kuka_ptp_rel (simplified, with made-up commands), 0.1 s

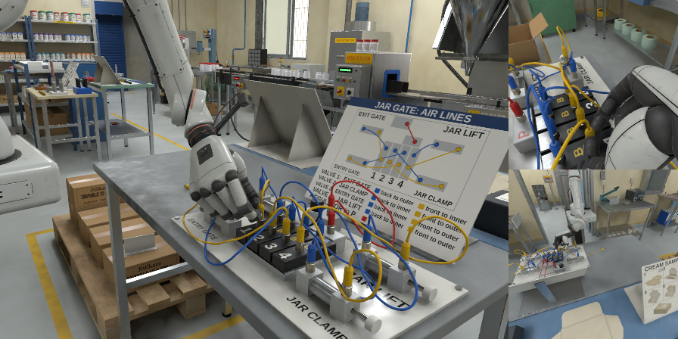R joints 12 36 124 118 -59 41, 495 -298 65, 43 -42 -80, -71 -71 -1, 0, tips 25 53 155, 26 80 157, 9 64 89, -14 61 79, -32 59 72. Torso joints 582. Base. Camera -2 -849 390, 63 72 -29, 76 -65 2

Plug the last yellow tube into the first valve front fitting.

PTP_REL {A1 0.03, A2 -0.29, A3 0.05, A4 0.18, A5 -0.05, A6 -0.28}
